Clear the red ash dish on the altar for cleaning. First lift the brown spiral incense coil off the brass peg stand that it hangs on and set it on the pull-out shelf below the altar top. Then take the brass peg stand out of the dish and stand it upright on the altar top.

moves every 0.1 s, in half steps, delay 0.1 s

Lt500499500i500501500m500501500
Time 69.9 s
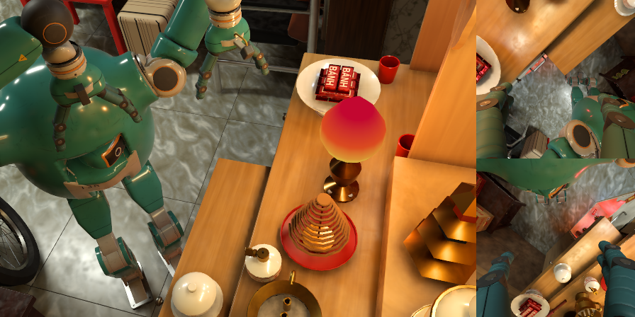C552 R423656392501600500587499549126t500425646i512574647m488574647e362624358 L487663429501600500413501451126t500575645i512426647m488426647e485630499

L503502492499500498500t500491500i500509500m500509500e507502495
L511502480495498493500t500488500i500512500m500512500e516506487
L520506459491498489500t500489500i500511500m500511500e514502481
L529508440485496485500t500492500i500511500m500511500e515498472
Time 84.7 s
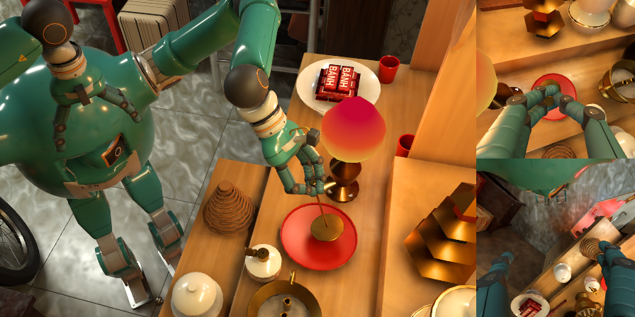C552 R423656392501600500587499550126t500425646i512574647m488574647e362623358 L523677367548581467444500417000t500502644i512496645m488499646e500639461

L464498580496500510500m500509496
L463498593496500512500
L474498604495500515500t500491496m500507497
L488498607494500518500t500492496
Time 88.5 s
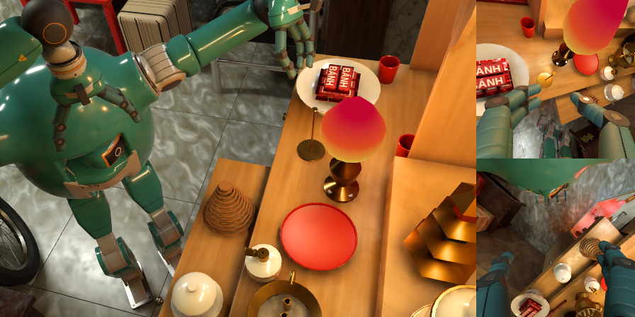C552 R423656392501600500587499549126t500425646i512574647m488574647e362624358 L521662436523586455448472419044t500531645i512470647m488470646e510673506

Le495490504
hold
hold
hold
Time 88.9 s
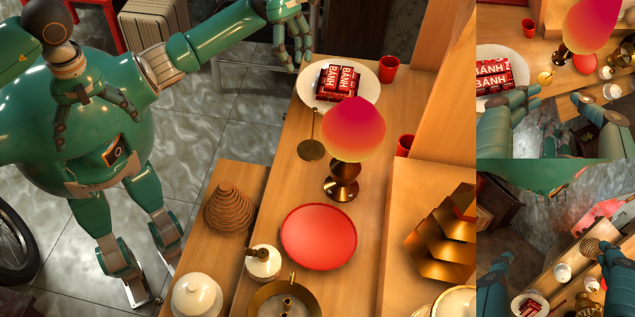C552 R423656392501600500587499550126t500425646i512574647m488574647e362624358 L521660437523586455448472419044t500531645i512470647m488470646e509670507

hold
hold
hold
hold
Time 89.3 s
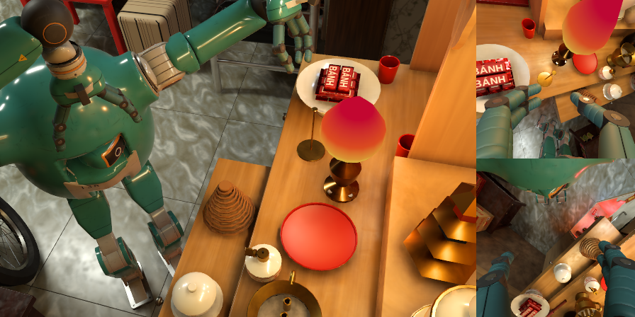C552 R423656392501600500587499550126t500425646i512574647m488574647e362624358 L521660437523586455448472419044t500531645i512470647m488470646e509670507

hold
hold
hold
hold
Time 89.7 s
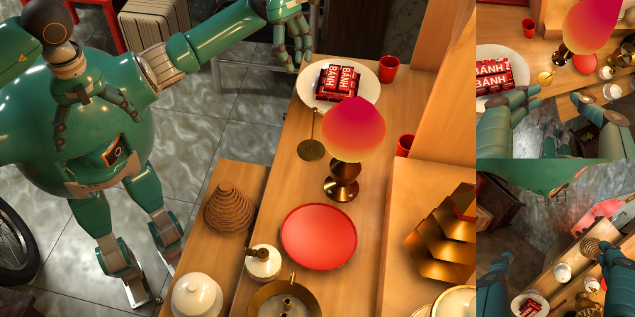C552 R423656392501600500587499550126t500425646i512574647m488574647e362624358 L521660437523586455448472419044t500531645i512470647m488470646e509670507

done
